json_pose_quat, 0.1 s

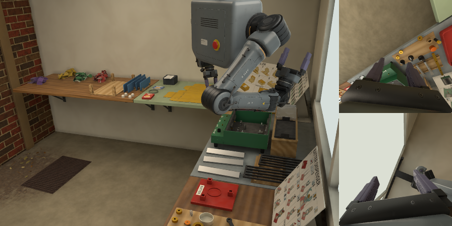R 233 -201 632, 45 2 89, -19 98 7, 94. L 373 655 229, -3 -26 -97, 100 -8 -1, 60. Base. Camera -867 -1164 932, 41 83 -38, 89 -45 -5
{"right": {"position": [0.233, -0.201, 0.632], "rotation": [0.968, 0.014, 0.230, 0.100], "gripper": 0.094}, "left": {"position": [0.373, 0.655, 0.229], "rotation": [0.088, 0.729, 0.671, -0.099], "gripper": 0.060}, "base": [0.000, 0.000, 0.000]}

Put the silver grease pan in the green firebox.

{"right": {"rotation": [0.968, 0.015, 0.230, 0.100]}, "left": {"rotation": [0.088, 0.729, 0.672, -0.098]}, "base": [0.001, 0.010, -0.129]}
